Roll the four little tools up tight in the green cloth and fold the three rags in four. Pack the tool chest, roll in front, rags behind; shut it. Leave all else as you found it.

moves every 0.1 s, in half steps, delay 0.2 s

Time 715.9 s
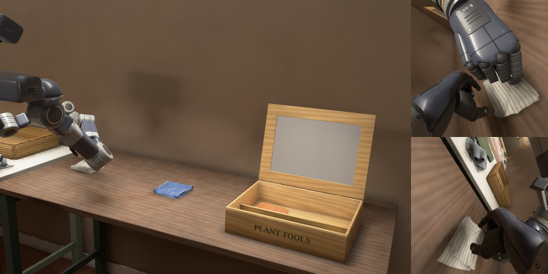C514 R343656761518592535410501545027t515518624i515576625m507543574r490540566l479539559e389628667 L349655782511597520411501545027t515482625i515424625m506456574r490460566l479461560e264614737

R492506503 L497508500
hold
R500498497
hold
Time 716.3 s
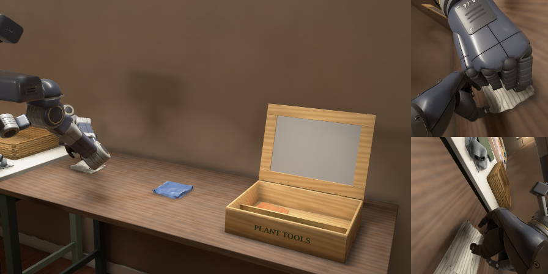C514 R337660765518591536411500545027t515518624i515576625m507543574r490540566l479539559e386628669 L347660784510597520411500545027t515482625i515424625m506456574r490460566l479461560e264615737

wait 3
R503498497 L503496497
hold
L500498497
hold
hold
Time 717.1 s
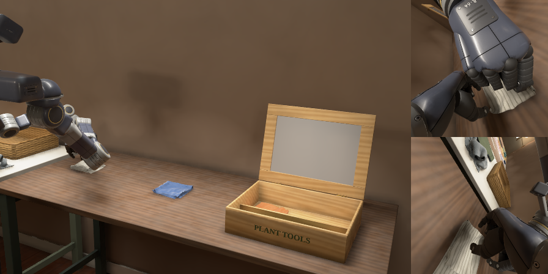C514 R337660764518591537410500545027t515518624i515576625m507543574r490540566l479539559e386628669 L347660784510597520411500545027t515482625i515424625m506456574r490460566l479461560e265615737

R499506499 L500504497
R500512500 L500512497
R503520500 L500520497499500499500
R503524500501500501500 L500524497
R501530499 L500528497500500497500
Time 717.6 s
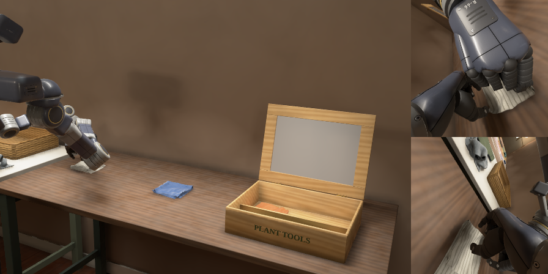C514 R337661765518591537411500545027t515518624i515576625m507543574r490540566l479539559e386628669 L347661784510597520411500545027t515482625i515424625m506456574r490460566l479461560e265615736

R503530500500500503500 L500530497
R500528500 L499528499
R499524499e500500500 L499524499
R500518497 L500518497
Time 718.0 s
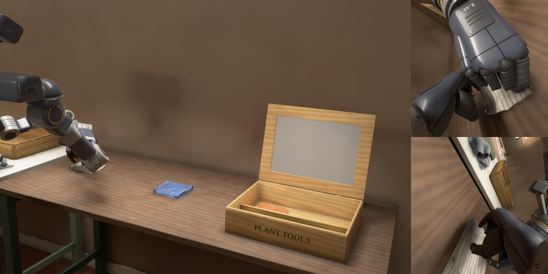C514 R338667765518591537411499545027t515518624i515576625m507543574r490540566l479539559e385630667 L347666784512597519411502545027t515482625i515424625m506456574r490460566l479461560e265618735

R501510499 L500512497
R500506497
R500502497
L500500497
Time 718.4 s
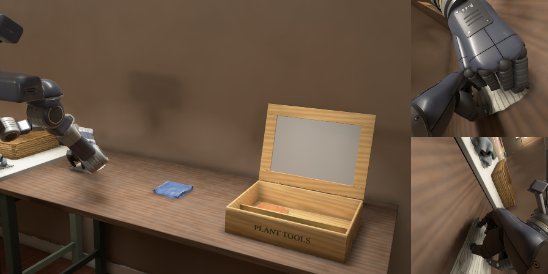C514 R338672765517591537410499545027t515518624i515576625m507543574r490540566l479539559e384630667 L347672784512597519411502545027t515482625i515424625m506456574r490460566l479461560e266619734

hold
Lt501500500
hold
R501502499 L500500497
R501506499t501499501 L500504497
hold
R500506497t502499501 L499502499
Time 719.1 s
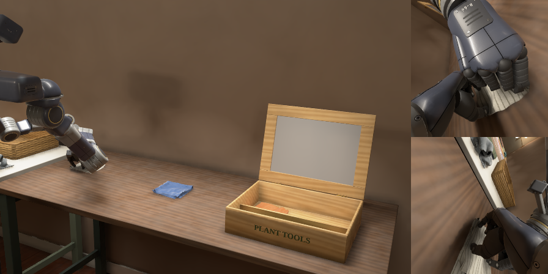C514 R338672765517591537411499545027t514518624i515576625m507543574r490540566l479539559e384631667 L347672784512597520411502545027t515483625i515424625m506456574r490460566l479461560e266619734

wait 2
Rt503499500
Rt502506500i500495500 Lt500495500i500505500
Rt501506500
Lt500495500i500505500
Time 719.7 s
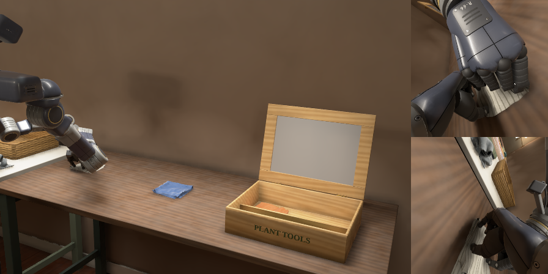C514 R338672765517591537411499545028t514517625i515576625m507543574r490540566l479539559e384631667 L347672784512597520411502545027t515483624i515424625m506456574r490460566l479461560e267619734

Rt502506500i500495500 Lt500495500i500506500
Rt502506500 L499502499t500495500
R500506497t502506500i500495500 Lt500495500i500506500
Rt502507500i500495500 Lt500495500i500507500
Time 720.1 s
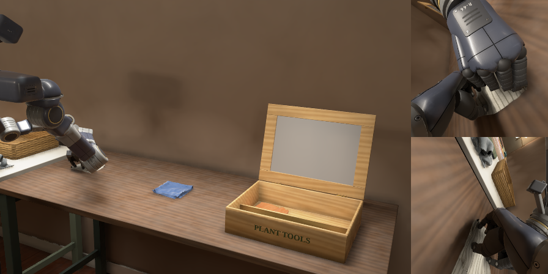C514 R338672765517591537411499545022t513521625i515572625m507543574r490540566l479539559e384631667 L347672784512597519411502545021t515478625i515427626m506456574r490460566l479461560e267619734

Rt502507500i500495500 Lt501495500i501507500
Rt503507500i501494500 Lt500494500i501508500
Rt503507500i501494500 Li501509499
Rt503508500i501494500 Lt500494499i501509499
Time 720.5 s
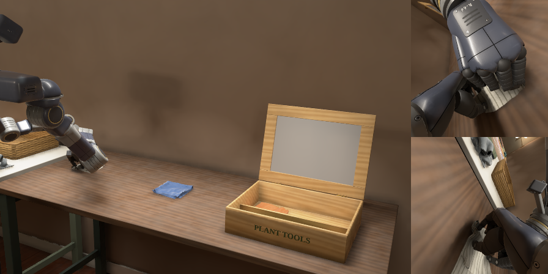C514 R338672765517591537411499545015t512526625i515568626m507543574r490540566l479539559e384631667 L348672784512597519411502545015t515473625i514431626m506456574r490460566l479461560e267619734

Rt503508499i501493499 Lt500494499i501509499
Rt503508499i501493499 Lt500494499i501508499
Rt502508499i501493499 Lt500495500i501508499
Ri501494500 Lt500496500i500503499
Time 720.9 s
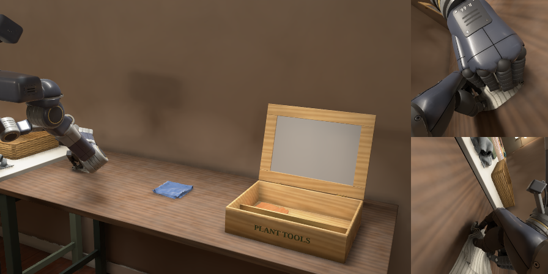C514 R338672765517591537411498545005t513532625i515562626m507543574r490540566l479539559e384631667 L348672784512597519411502545006t515468625i515438626m506456574r490460566l479461560e267619734

Rt502502500i501493500 Lt500495500
Rt503509497i502491497m500500499r500500499 Lt500494499
Rt504517495i503484494m500500497r500500497l500500498 Lt500493499
Rt504523492i504479491 Lt500493499
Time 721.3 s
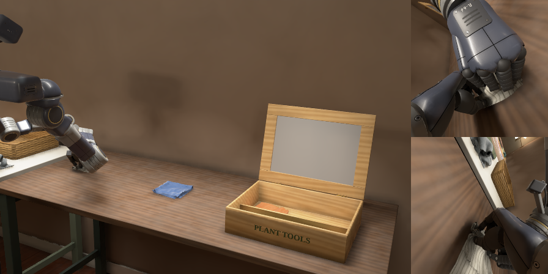C514 R338672765517591538411498545001t513535625i516559627m507543574r490540566l479539559e384631667 L348672784512597520411502545002t515465625i516441626m506456574r490460566l479461560e267619734

Rm500500497r500500497l501500497
Rm500500497r500500497 Lt501495498i501507498
Rm500500497r500500497l501501498 Lt501488496i502514496m500500497r500500497l500499498
Ri497481492m500500497r500500497l500500498 Lt502482493i504520493l501500497
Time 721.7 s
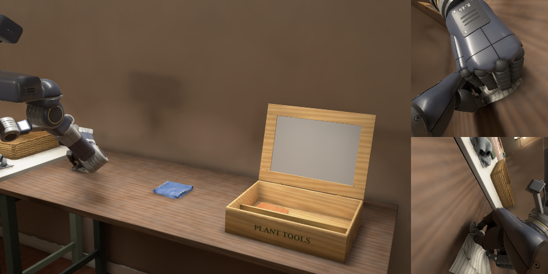C514 R338671766517591538411497545000t514539625i521557626m507543571r490540563l479539557e384631667 L347672784512597519411502545000t515461625i515440626m506456574r490460566l479461560e266619734

Rm500500497r500500497l500500498 Lm500500497r500500497l501500497
Rm500500497l500500498 Li503519493m500500497r500500497l501500497
Rm500500497r500501497l500501498 Lm500500497r500500497
Rm500500497l500501498 Lm500500497r500500497l500500498
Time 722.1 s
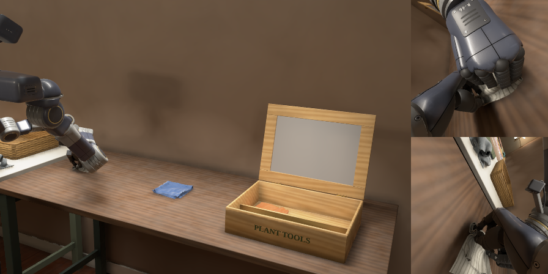C514 R338672766516591538411498545000t511539624i519556626m507543567r490540560l479540554e384631667 L347672784512597520411502545000t516460624i518442626m506456571r490460563l479461557e267619734

Rm500501498 Lt501482493m500500497r500500497l500500498
Rr500501499l500501499 Lm500500497l500499498
Rm500501499l500501499 Lm500500497r500499497l500499498
Rm500501499 Lm500500497
Rr499501499 Lm500500497l500499499
Lm500499498r500499499l500499499
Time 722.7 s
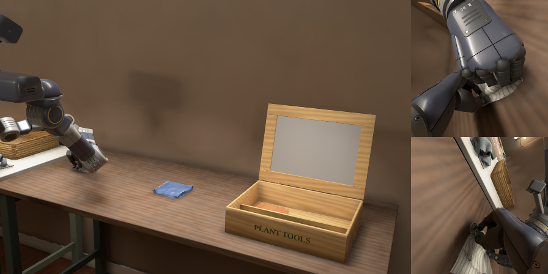C514 R338672765516591538411498545000t511539624i518556626m507544563r490542557l478542551e384631667 L347672784512597520411502545000t516460624i516443626m507456566r490460558l479460553e267619734

Rr500501499
Lr500499499l500499499
Lr500499499
hold
Lr499499499
hold
R501506496 L500500500
R503498497 L501494499
R504486496497500497500 L503482497
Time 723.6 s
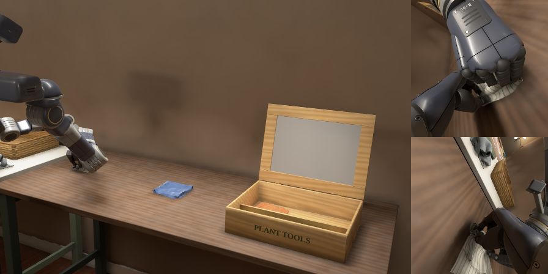C514 R338672765516591538411498545000t511539624i518556626m507545563r490543556l478542551e384631667 L347672784512597520411502545000t516460624i516443626m507455563r490457556l478458551e267619734

R505474494 L504470496501500501500
R505464491500500497500 L507460493e498484511
R508458491 L510458490501500501500e499480513
R511458491 L512458490
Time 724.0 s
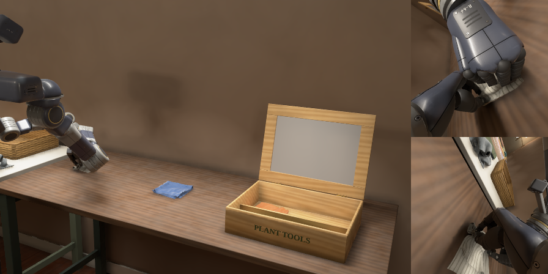C514 R339669765517592536411499545000t511539624i518555626m507545563r490543556l478542551e385630667 L348669784511597520411501545000t516460624i516443626m507455563r490457556l478458551e266618735

R514460491 L514460491
R517462491 L515462490
R517462488 L517462488
R515460487 L517460488
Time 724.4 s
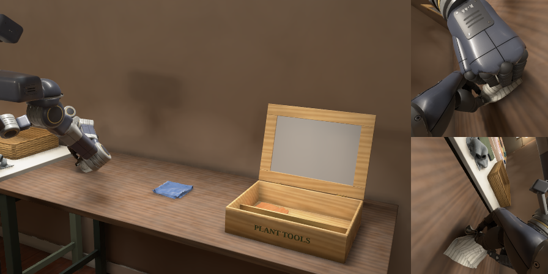C514 R341660764518591537411500545000t511539624i518555626m507545563r490543556l478542551e388628667 L350660782511597520411500545000t516460624i516443626m507455563r490457556l478458551e266615736

R514460488 L515460487
R511460488 L512460487
R509460487 L509460487
R507460484 L505460486
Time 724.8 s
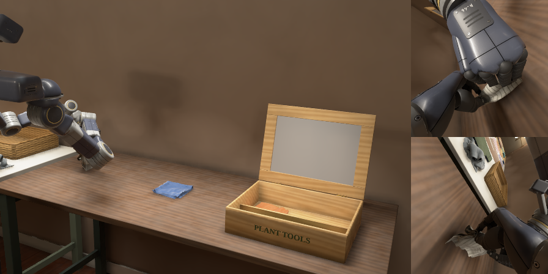C514 R344653762518591537411500545000t511539624i518555626m507545563r490543556l478542551e390627667 L353653780511597520411500545000t516460624i516443626m507455563r490457556l478458551e267613738

R504460484 L502460483
R499462483 L499460483
R497464480 L498462482
R496466477e513488504 L495466476499500501500e492488509
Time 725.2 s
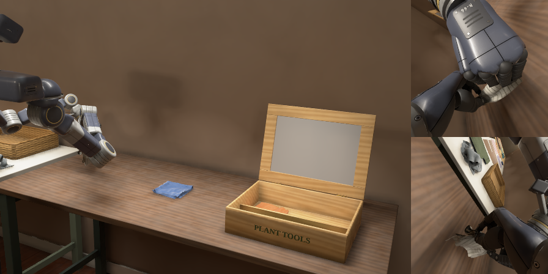C514 R346643759518591537411500545000t511539624i518555626m507545563r490543556l478542551e393625667 L355643777511597520411501545000t516460624i516443626m507455563r490457556l478458551e267610739

R493468472497500500500 L493470472
R491472469 L491472469499500501500
R488476466 L488476466
R486478465499500501500 L486478465497500500500
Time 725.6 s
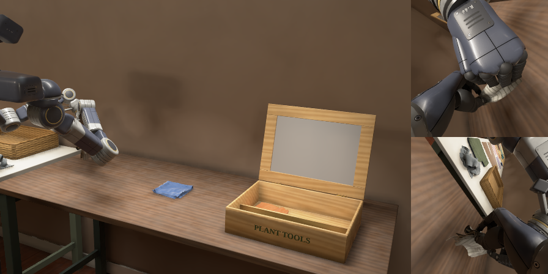C514 R345637755518591536411500545000t511539624i518555626m507545563r490543556l478542551e395623668 L355637773510597520411500545000t516460624i516443626m507455563r490457556l478458551e265609740

R486478465496500502500 L486478465496500502500
R488478466 L488478466
R489480471 L489480471499500501500
R491484475499500501500 L489484476
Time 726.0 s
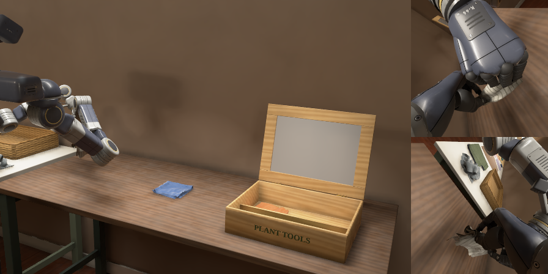C514 R343632748518592535411500545000t511539624i518555626m507545563r490543556l478542551e395623667 L352631766510598519411500545000t516460624i516443626m507455563r490457556l478458551e262610740

R492488482 L492488482
R494492489 L495492487499500501500
hold
hold
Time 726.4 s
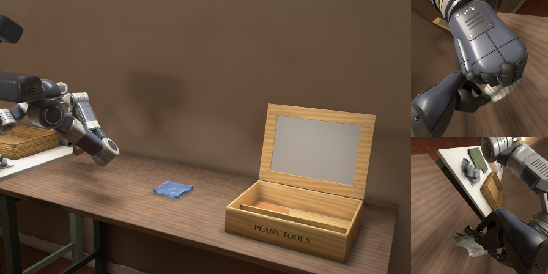C514 R340628742517593534411500545000t511539624i518555626m507545563r490543556l478542551e396623667 L349627761509598518411500545000t516460624i516443626m507455563r490457556l478458551e260610740

hold
hold
hold
R510496495 L510496495
R521494495 L521494495
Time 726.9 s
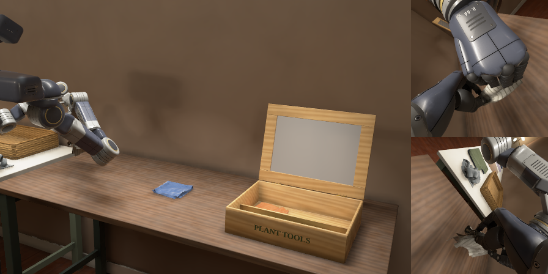C514 R340628742517593533411500545000t511539624i518555626m507545563r490543556l478542551e396623667 L349627760508598517411500545000t516460624i516443626m507455563r490457556l478458551e260610740

R532492495 L532492495
R539488493 L538488495
R545486493 L545486493e534474510
R546486491499500501500 L548486493
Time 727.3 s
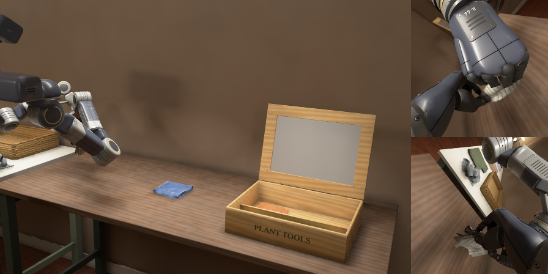C514 R345626741517593533411500545000t511539624i518555626m507545563r490543556l478542551e397623665 L354626759508598517411500545000t516460624i516443626m507455563r490457556l478458551e263608740

R548486493 L548486493499500499500
R548486493 L548486493
R548488493 L548486493
R547486494497500500500 L548486493500500500500
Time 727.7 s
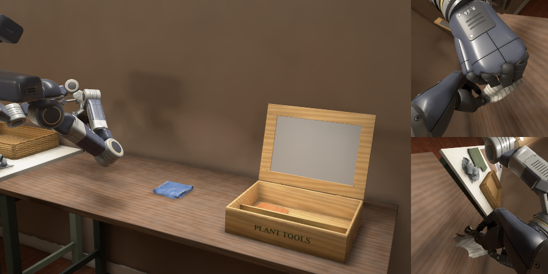C514 R356623740516593533411500545000t511539624i518555626m507545563r490543556l478542551e401622662 L365623758508598516411500545000t516460624i516443626m507455563r490457556l478458551e271603742

R544486494e520486491 L542486493
R537490493 L537488493
R527492495 L527490495
R517494497 L517494497
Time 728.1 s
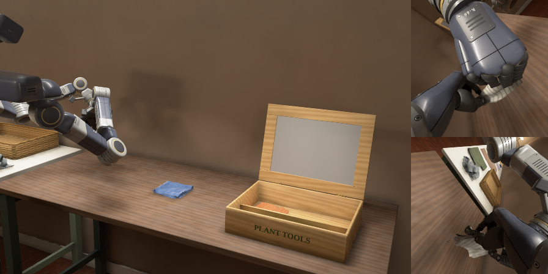C514 R365621739516593532410500545000t511539624i518555626m507545563r490543556l478542551e404620659 L374621757508598516411500545000t516460624i516443626m507455563r490457556l478458551e280599742

R507496498 L507496498
hold
R497498497
hold
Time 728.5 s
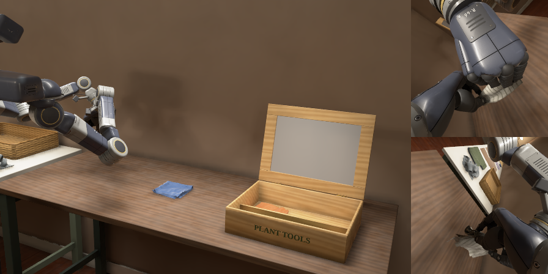C514 R369620738516593532411500545000t511539624i518555626m507545563r490543556l478542551e406620658 L379620757508598516411500545000t516460624i516443626m507455563r490457556l478458551e285597741

hold
hold
hold
R496500499 L496500499
hold
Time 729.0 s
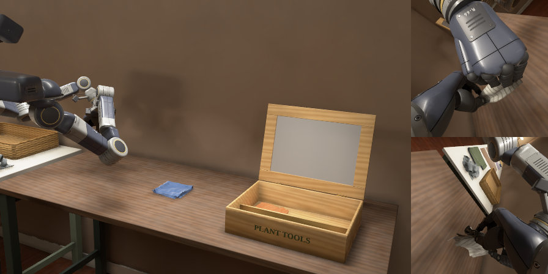C514 R369620738516593532411500545000t511539624i518555626m507545563r490543556l478542551e406619658 L378620757508598516411500545000t516460624i516443626m507455563r490457556l478458551e284597741

hold
hold
hold
B500499500
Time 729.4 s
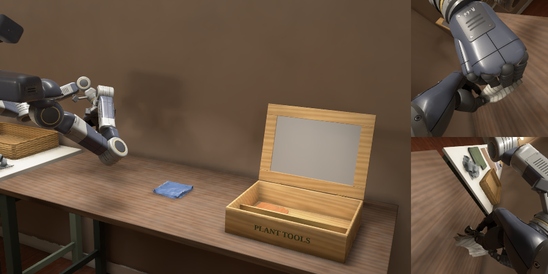C514 R369620738516593532411500545000t511539624i518555626m507545563r490543556l478542551e406620658 L378620757508598516411500545000t516460624i516443626m507455563r490457556l478458551e284597741

B500497500
B500493500
B499488500
B499484500
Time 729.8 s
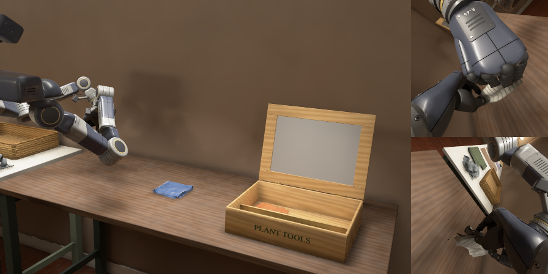C514 R369620738516593532411500545000t511539624i518555626m507545563r490543556l478542551e406620658 L378620757508598516411500545000t516460624i516443626m507455563r490457556l478458551e285597741

B499480500
B499477500
L500500497499500501500 B498473500
B498469500
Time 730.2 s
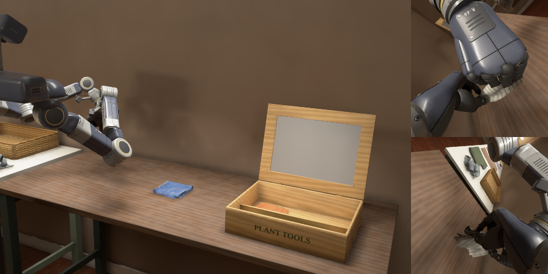C514 R374620735516593532411500545000t511539624i518555626m507545563r490543556l478542551e412620655 L383620754509598516411500545000t516460624i516443626m507455563r490457556l478458551e290597738

B498465500
B498462500
L503498497 B497459500
B497455500
